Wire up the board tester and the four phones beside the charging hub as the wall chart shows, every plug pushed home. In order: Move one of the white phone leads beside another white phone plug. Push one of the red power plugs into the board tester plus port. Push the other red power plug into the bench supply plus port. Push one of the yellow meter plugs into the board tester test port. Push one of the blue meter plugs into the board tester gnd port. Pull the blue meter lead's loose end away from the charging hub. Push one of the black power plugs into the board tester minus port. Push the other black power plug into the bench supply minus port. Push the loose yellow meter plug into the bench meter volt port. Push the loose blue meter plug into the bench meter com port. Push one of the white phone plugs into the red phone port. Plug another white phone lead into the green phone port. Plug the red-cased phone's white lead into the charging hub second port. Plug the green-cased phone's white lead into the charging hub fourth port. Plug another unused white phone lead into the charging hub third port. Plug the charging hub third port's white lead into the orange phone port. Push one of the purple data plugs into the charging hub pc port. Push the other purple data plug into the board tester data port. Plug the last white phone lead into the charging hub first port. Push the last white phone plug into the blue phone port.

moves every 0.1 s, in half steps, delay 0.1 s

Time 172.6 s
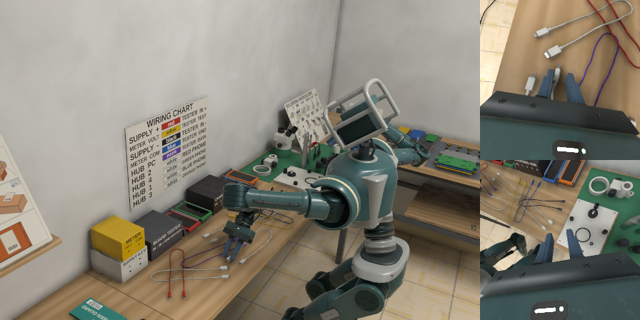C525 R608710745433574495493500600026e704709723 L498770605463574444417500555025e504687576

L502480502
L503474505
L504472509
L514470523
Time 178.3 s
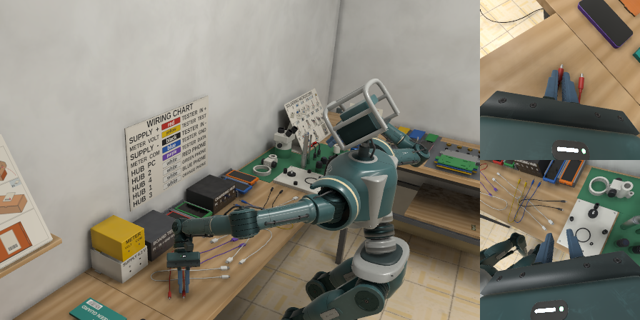C525 R608709745433574495493500600026e704709723 L464767554508575434401500488009e511693547

L502446468500518500500
L501438470500518500500
L499428469498526500500
L498416467496534501500
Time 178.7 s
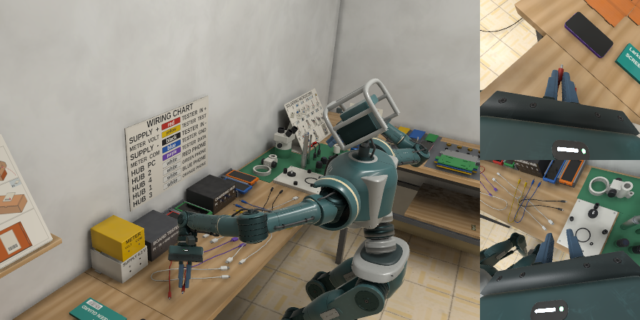C525 R608709745433574495493500600026e704709723 L465754546497574433400499504009e520689534

L497408461496540501500
L497404459496544501500
L495398460496546501500
L494396466493546503500
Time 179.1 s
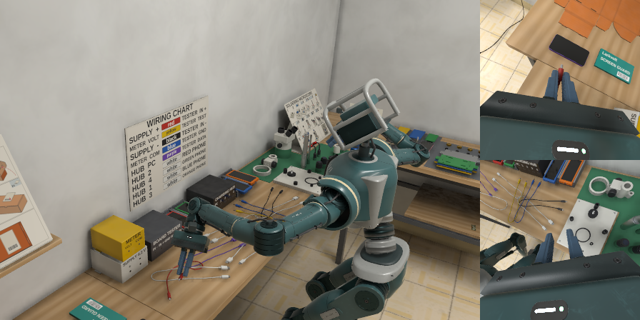C525 R608709745433574495493500600026e704709723 L464736539478573435405499531009e530691523

L488394476493550503500
L483392483493554505500
L477390492492554509500
L476390500494554513500
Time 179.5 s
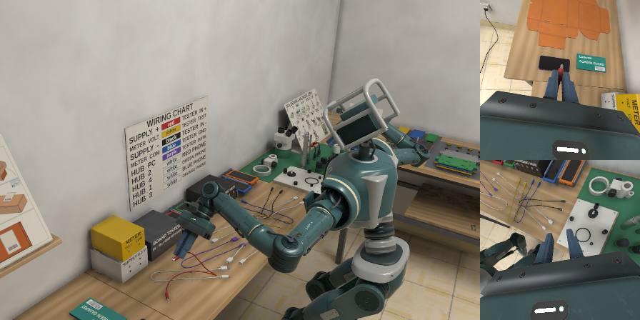C525 R608709745433574495493500600026e704709723 L462713533453570445423498564009e541697515

L470392507493552515500
L467394512495552515500
L464394522496552513500
L463396528495550515500
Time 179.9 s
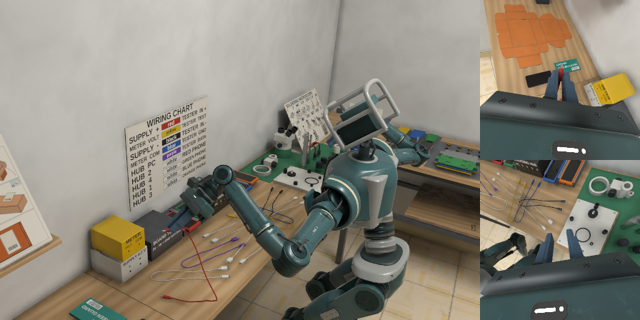C525 R608709745433574495493500600026e704709723 L456690534428561466454495589009e543698514

L458396531497548518500
L455396535498548520500
L452396540500546522500
L452400542502546525500
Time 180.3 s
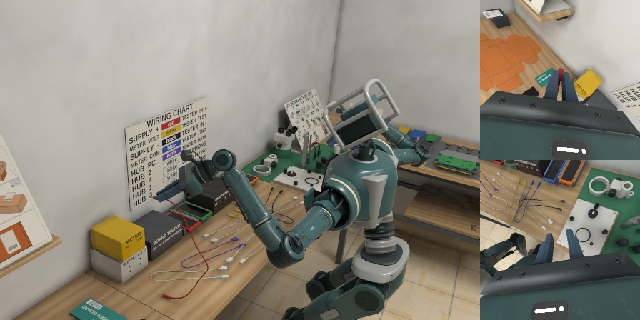C525 R608709745433574495493500600026e704709723 L446664541413549498494494600009e537690517

L453404544502544523500e480454523
L456410543500540520500
L463418536500534520500
L468436533501530516500
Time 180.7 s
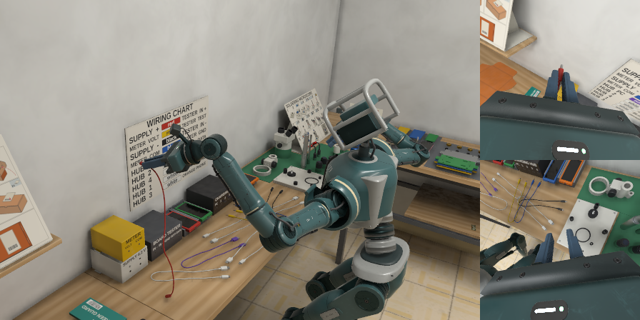C525 R608710745433574495493500600026e704709723 L437645549410535524523494597009e533682521

L471444527501526514500
L475450524500524512500
L480454521500520510500
L482460519501518508500
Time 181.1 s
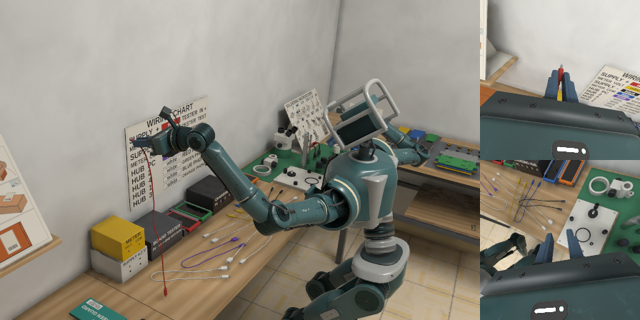C525 R608710745433574495493500600026e704709723 L431633555413526542543498590009e529674528

L487472514501512506500
L492484509501508504500
L497490504
hold
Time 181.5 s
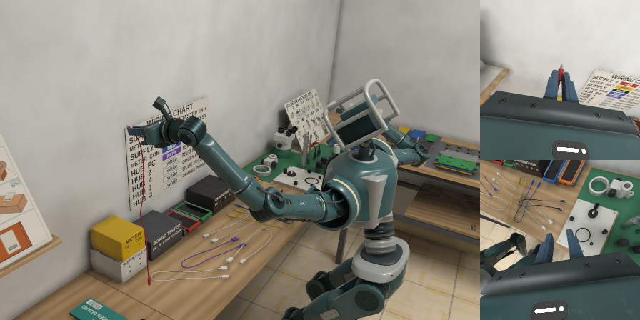C525 R608710745433574495493500600026e704709723 L428626559417521551552500585009e526668534

hold
hold
hold
hold
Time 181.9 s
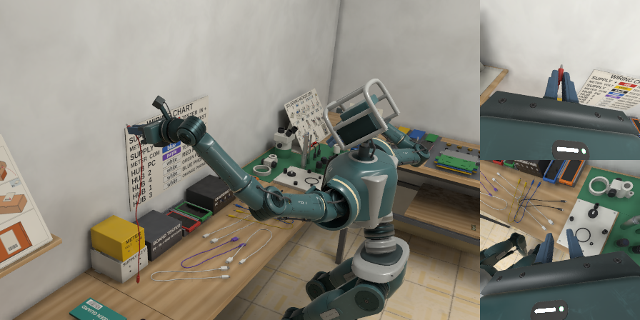C525 R608710745433574495493500600026e704709723 L428626559417521551552500585009e526668534

hold
hold
hold
hold
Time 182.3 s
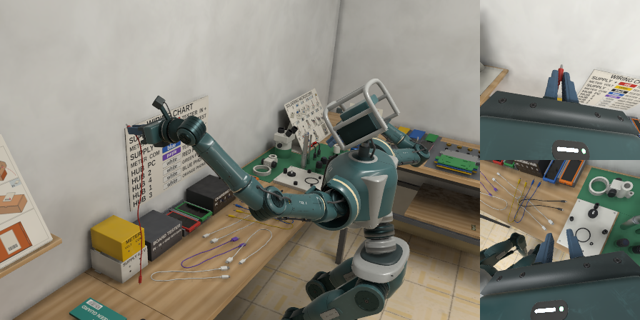C525 R608710745433574495493500600026e704709723 L428626559417521551552500585009e526668534

hold
hold
hold
hold
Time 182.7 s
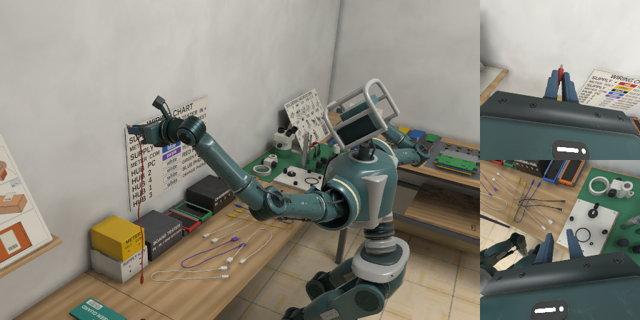C525 R608710745433574495493500600026e704709723 L428626559417521551552500585009e526668534

hold
hold
hold
hold
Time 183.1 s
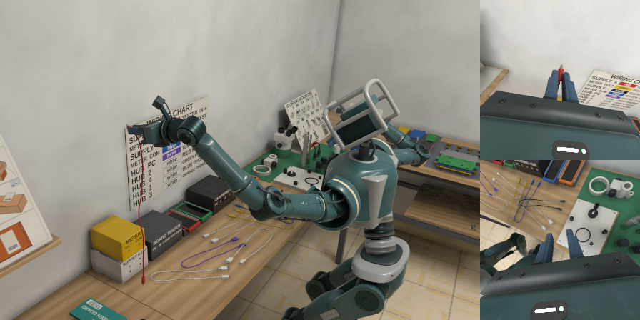C525 R608710745433574495493500600026e704709723 L428626559417521551552500585009e526668534

hold
hold
hold
hold
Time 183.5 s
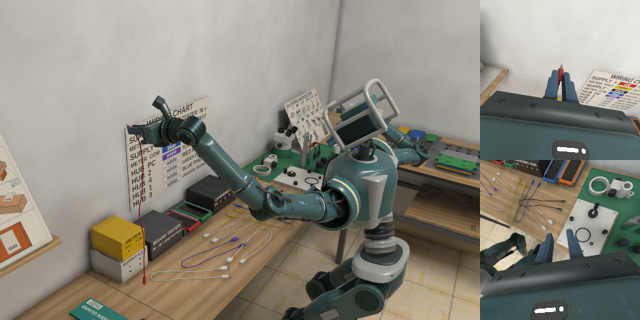C525 R608710745433574495493500600026e704709723 L428626559417521551552500585009e526668534

hold
hold
hold
hold
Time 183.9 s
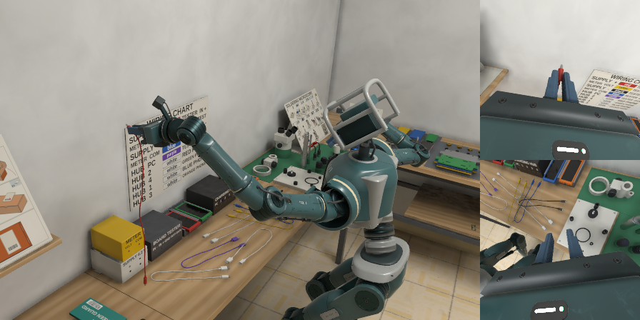C525 R608710745433574495493500600026e704709723 L428626559417521551552500585009e526668534

hold
hold
hold
hold
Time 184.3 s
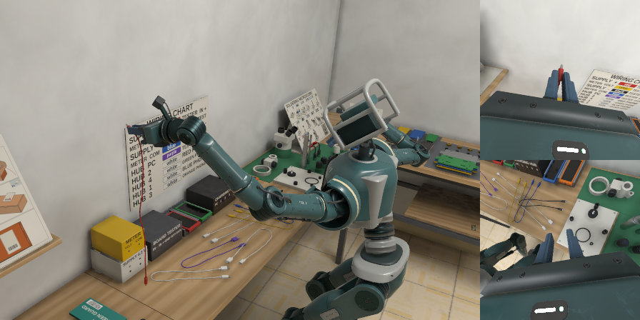C525 R608710745433574495493500600026e704709723 L428626559417521551552500585009e526668534

hold
hold
hold
hold
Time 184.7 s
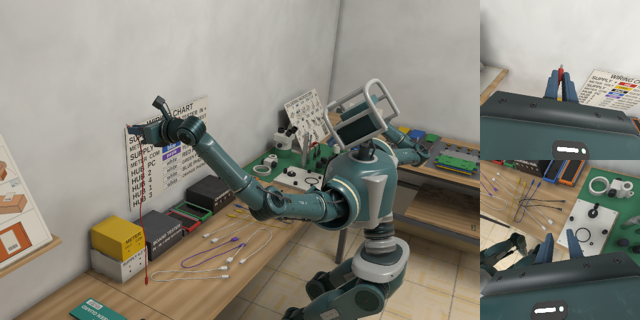C525 R608710745433574495493500600026e704709723 L428626559417521551552500585009e526668534

hold
hold
hold
hold
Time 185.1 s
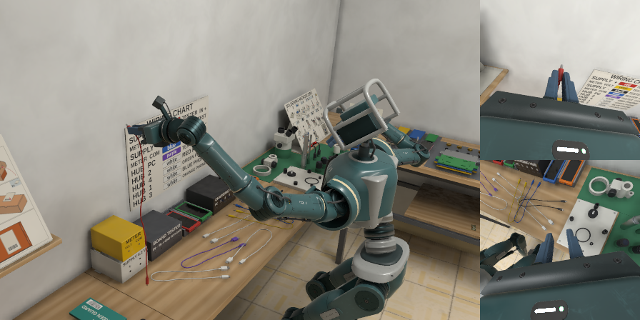C525 R608710745433574495493500600026e704709723 L428626559417521551552500585009e526668534

hold
L500506500
L500514498498500500500
L504526499
L511538498498500498500
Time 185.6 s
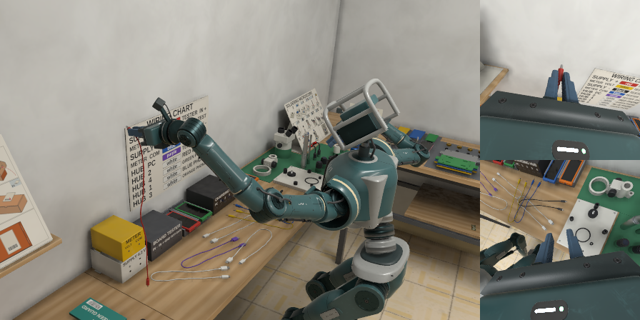C525 R608710745433574495493500600026e704709723 L428627559417521551552500585009e526669533

L521548498495500493500
L531552497494500489500
L536558500494502489500
L538564501492502488500
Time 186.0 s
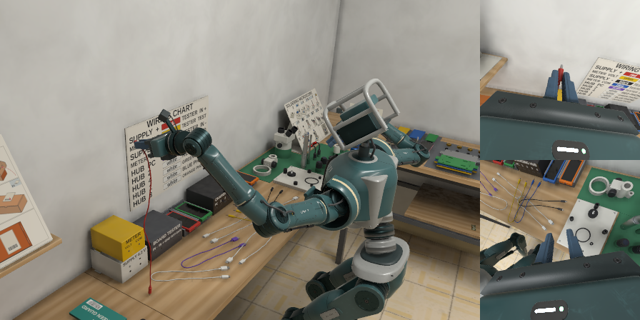C525 R608710745433574495493500600026e704709723 L434640558418528550552500585009e530678525

L541578507492500486500
L544586514492500486500
L551596521489500482500
L556600528487502479500
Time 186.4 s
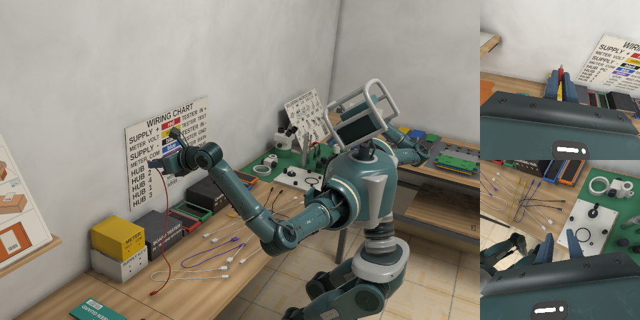C525 R608710745433574495493500600026e704709723 L442655561421538548552500586009e535687520

L555600532488502477500
L553598536487500479500
L546600541487500479500
L539604546489502482500e515522495
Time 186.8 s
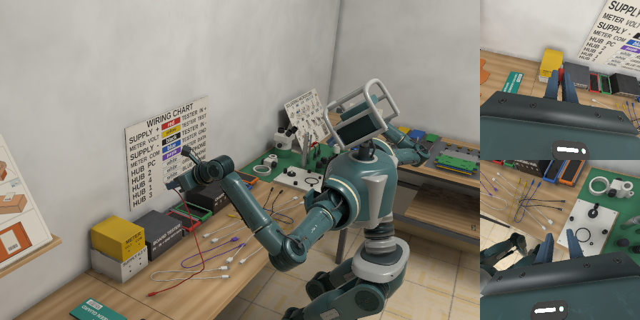C525 R608709745433574495493500600026e704709723 L454677568428554543552501586009e541695515

L530604550491502484500e511518496
L519602552492500486500e507510497
L511602555492500486500e498500502
L503606553492500488500
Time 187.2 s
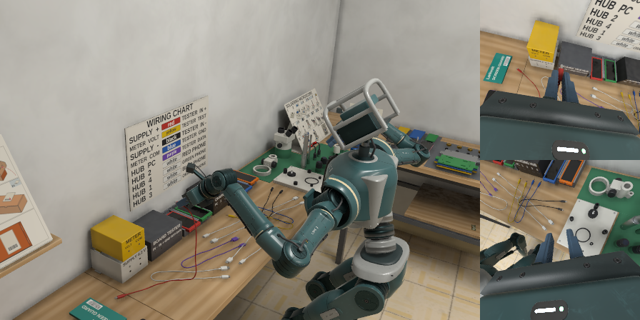C525 R608709745433574495493500600026e704708723 L459699580435565540552500585009e544699513

L495606550494500491500
L490608547496500491500
L484608542497502493500
L481606537497502495500
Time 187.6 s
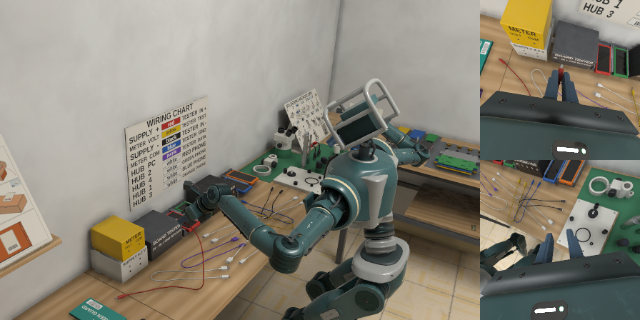C525 R608710745433574495493500600026e704709723 L457723590440571536552500585009e540696515

L478598533498500498500
L475590528498500498500
L473584526
L471576523
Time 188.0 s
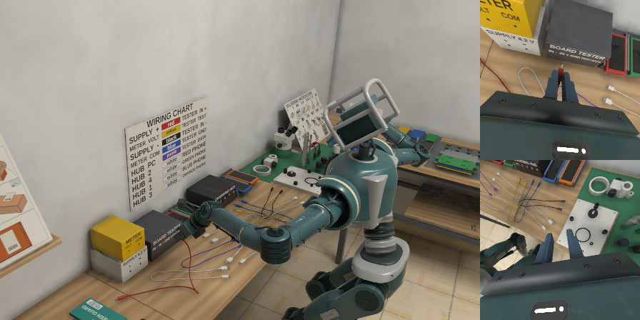C525 R608710745433574495493500600026e704709723 L452744597442573536553500585009e533693521

L474566522500500500500
L476558520498500498500
L481544517
L488534512e479498525
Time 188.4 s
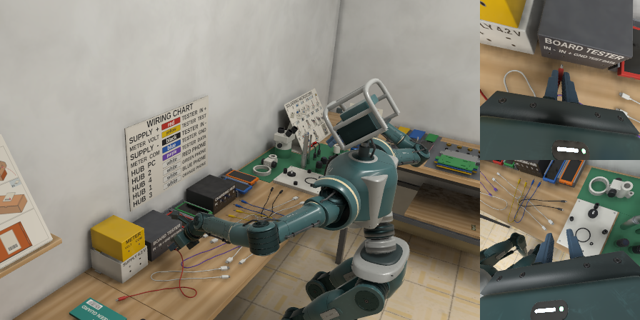C525 R608710745433574495493500600026e704709723 L446758602443574535553500585009e525693528

L488526508e484496520
L488518508
L491512506
L493506503
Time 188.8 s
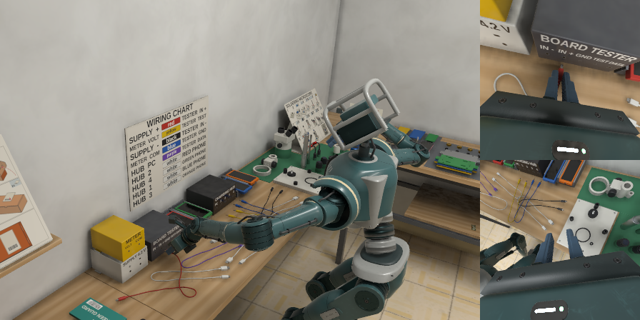C525 R608710745433574495493500600026e704709723 L444763604443574535553500585009e521692533

L495500503
hold
hold
L498500500
hold
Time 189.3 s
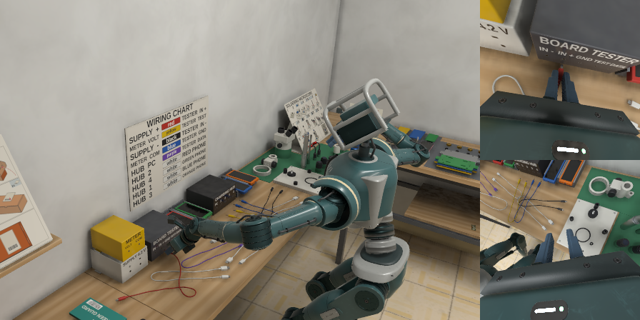C525 R608710745433574495493500600026e704709723 L443763605443574535553500585009e520693534

hold
hold
L497500504
L492498509
L490498510
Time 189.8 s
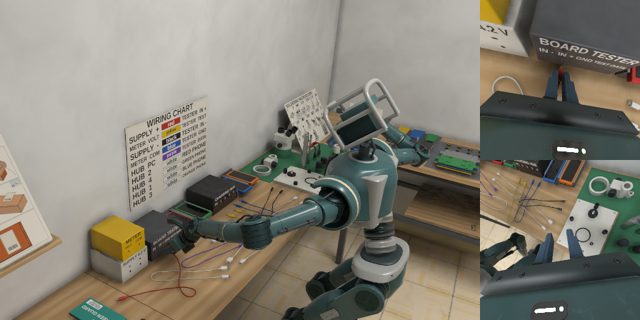C525 R608709745433574495493500600026e704709723 L442763605443574535553500585009e519693534

L488498508
L488498508
L491500506
L493500505
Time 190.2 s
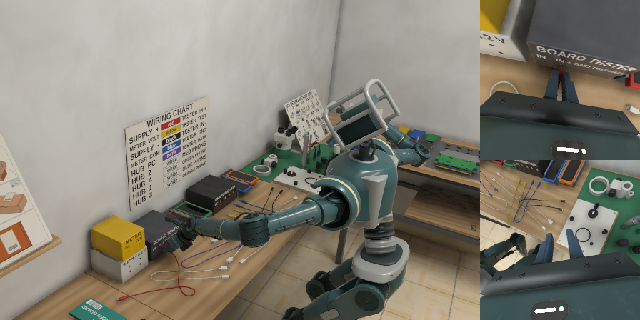C525 R608709745433574495493500600026e704709723 L440763607443574535553500585009e518692537

hold
hold
L491500504
L486500508
L482500511
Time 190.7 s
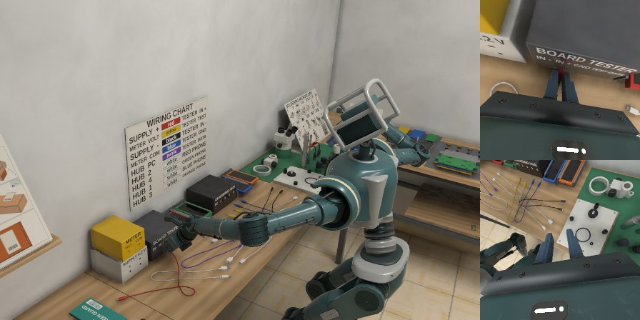C525 R608709745433574495493500600026e704709723 L440763607443575535553500585009e517692537

L482500511
hold
L489500506
L491500504
L495500503
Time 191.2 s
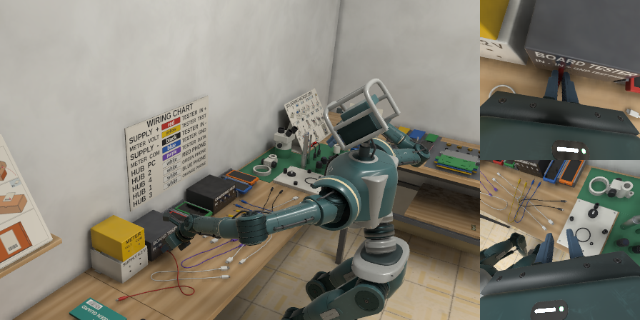C525 R609709745433574495493500600026e704709723 L439763608444575535553500585009e516692539

L498500500
L500498498
hold
hold
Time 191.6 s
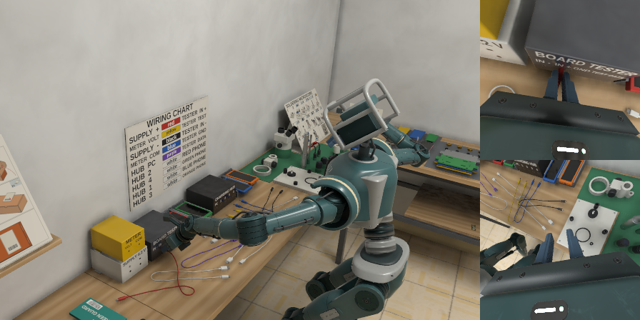C525 R608710745433574495493500600026e704709723 L439763608443574535553500585009e517692538

hold
L502498500500498500510
hold
L502500498500500500500
hold
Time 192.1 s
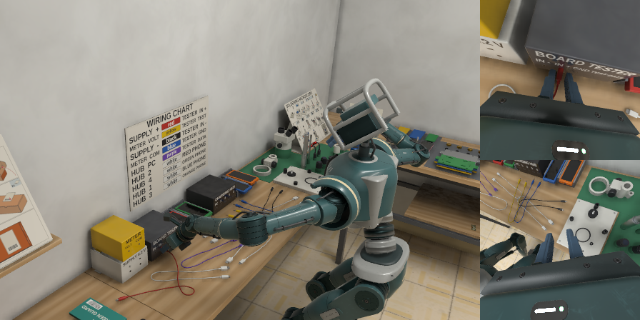C525 R608709745433574495493500600026e704709723 L439763608443574535552500585019e517692538

L502494498
L505484497
L514470490
L528460483
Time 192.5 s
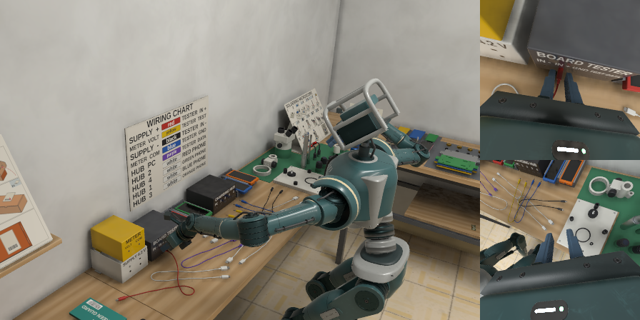C525 R608710745433574495493500600026e704709723 L440761607443574535552500585019e517692537

L530458481
L525468484
L516482491
L507494497
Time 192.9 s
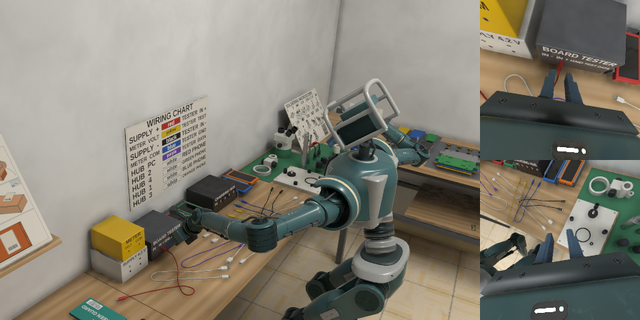C525 R608710745433574495493500600026e704709723 L446753603443574535552500585019e523692530

hold
hold
L500500500
L500500498500500500503
L496498489500494500500
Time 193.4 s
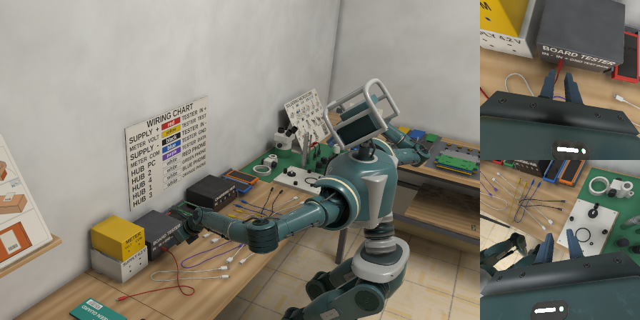C525 R608710745433574495493500600026e704709723 L446753603443574535552500585019e524692529

L488498477500486500500
L477496459500472500500e502494498
L466494439500460500500
L459492424500450502500
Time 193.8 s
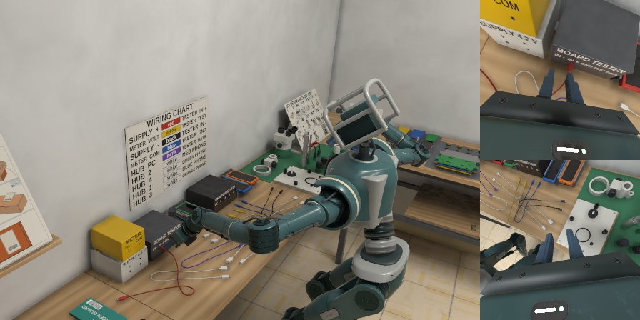C525 R608709745433574495493500600026e704709723 L443752596439575526539500592022e524691528

L458494415500446502500
L459494413500444502500
L461496414498442500500
L462500420498442500500e482490523
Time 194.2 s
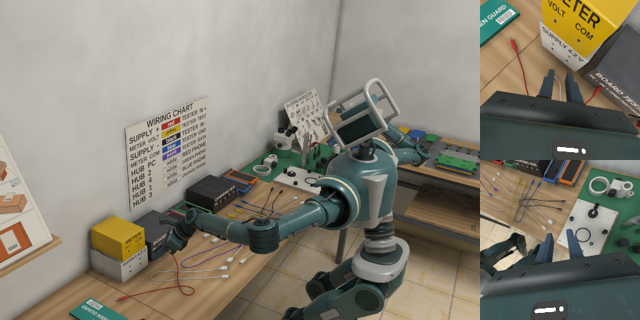C525 R608710745433574495493500600026e704708722 L434751578433574500499500600022e524691528

L465502425500446502500e477490528
L468506429500458502500
L471516434498470500500
L471526438498484500500
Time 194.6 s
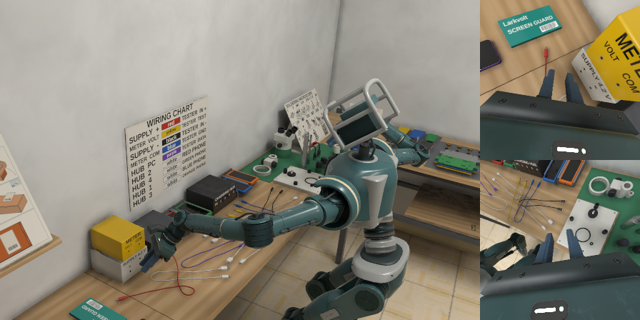C525 R608710745433574495493500600026e704709723 L427752562437574476464500593022e520690533

L471532446500496500500
L480530462
L489520480
L496510491
